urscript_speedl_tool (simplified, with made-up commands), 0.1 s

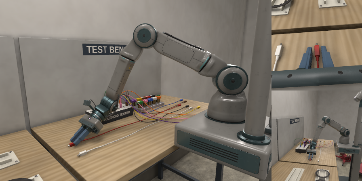R -261 359 721, -59 56 -58, -70 -1 71, 21. Base. Camera 377, 0 20 98, 100 1 0

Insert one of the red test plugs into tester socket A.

speedl(in_tool([-0.004, -0.002, 0.000, 0.00, 0.00, 0.00]), a=5)
rq_move(207)
set_base([0.000, 0.000, 0.00])
